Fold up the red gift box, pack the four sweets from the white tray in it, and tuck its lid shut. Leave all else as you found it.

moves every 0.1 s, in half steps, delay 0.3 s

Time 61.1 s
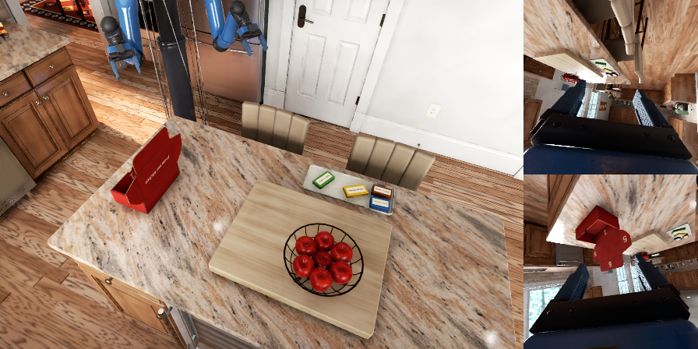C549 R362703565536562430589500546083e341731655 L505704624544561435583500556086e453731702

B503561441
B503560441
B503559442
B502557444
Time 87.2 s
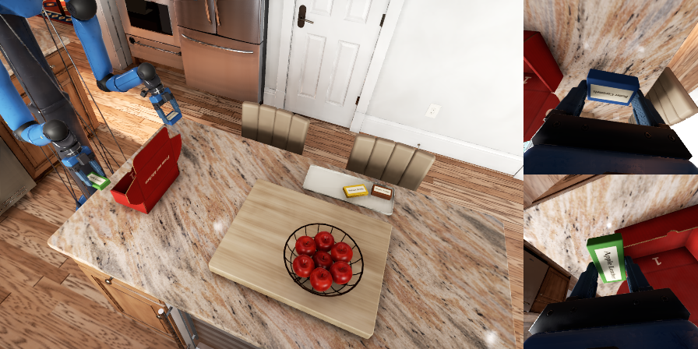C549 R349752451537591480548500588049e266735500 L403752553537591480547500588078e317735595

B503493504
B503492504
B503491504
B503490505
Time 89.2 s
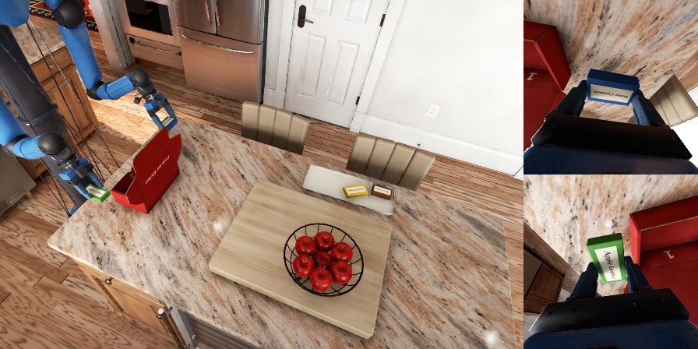C549 R354752436538591483541500591049e267735479 L400752541539591483540500592078e311735577

B502495502
B501497502
B501498501
B501498501
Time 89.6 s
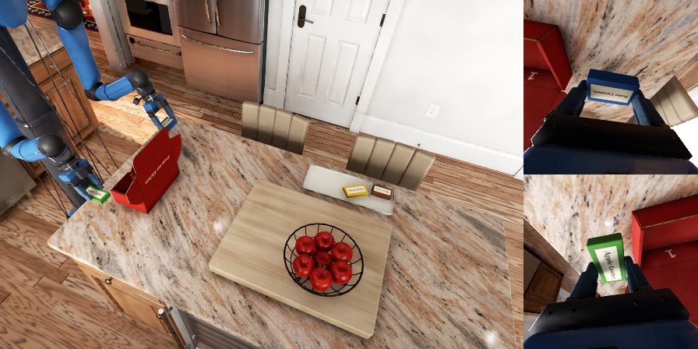C549 R354752435539591483540500592049e268735477 L400752540539591483539500592078e310735575

hold
hold
hold
hold
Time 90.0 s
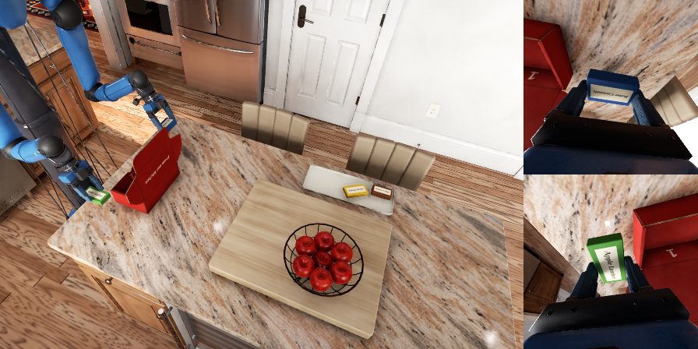C549 R355752434539591483540500592049e268735476 L400752540539591483539500592078e310735574

hold
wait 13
R513504510500500502500
R531510520502498504500
R550516532503496508500
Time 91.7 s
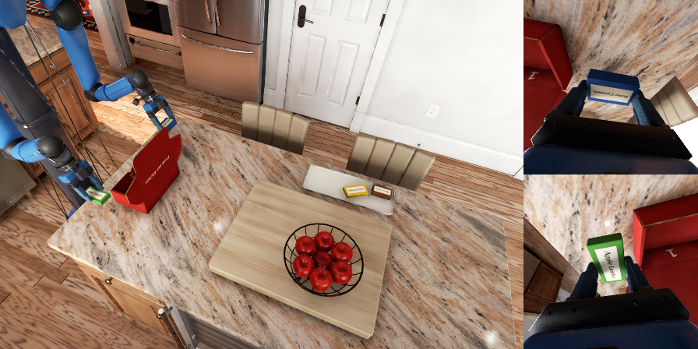C549 R355752434538591483540500592049e268735476 L400752540539591483539500592078e310735574

R566520544503496510500
R578524563503496510500
R578524577503496508500
R565518583502498504500
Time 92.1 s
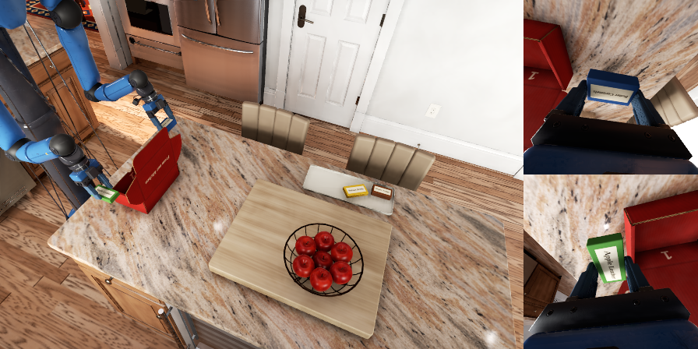C549 R365756441534593486538500592049e276734472 L400752540539591483539500592078e310735574

R548510577
R532506561
R521504542
R508502519
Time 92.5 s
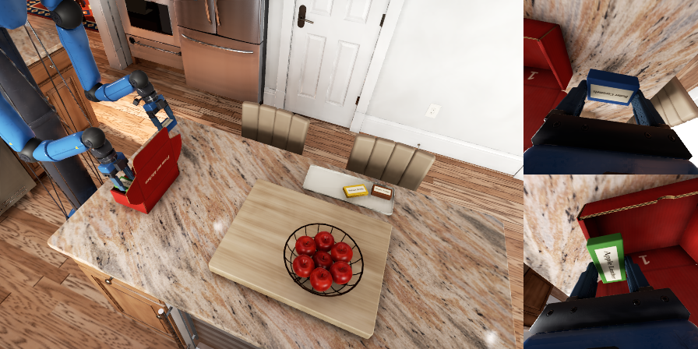C549 R380760458530594487537501593049e287733472 L400752540539591484539500592078e310735574

R502500504
hold
hold
R500516500
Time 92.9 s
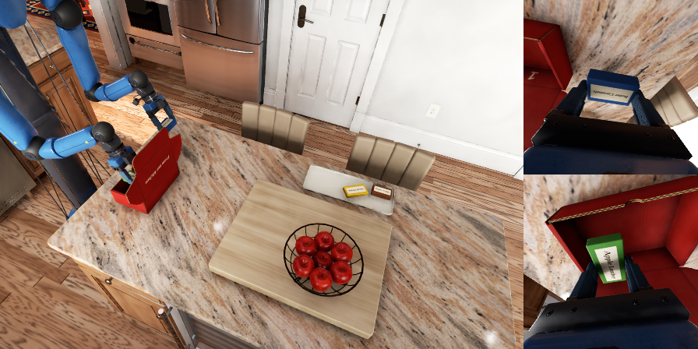C549 R383761464531594488537500593049e289733473 L400752540539591483539500592078e310735574

R500538500
R502558500
R504570498
R504566498
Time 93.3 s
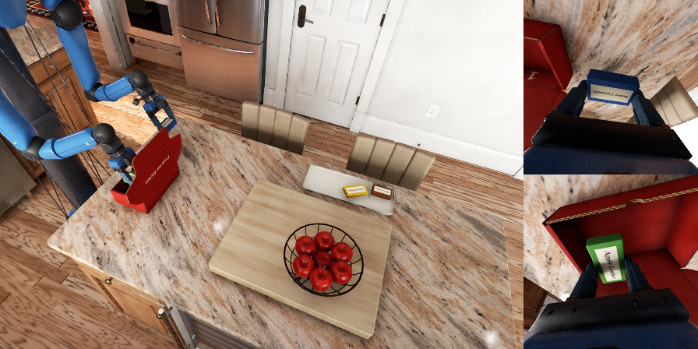C549 R383765463531594488537500593049e288733473 L400752540539591483539500592078e310735574

R504554498
R502542500
R500532500500500500514
R498518500
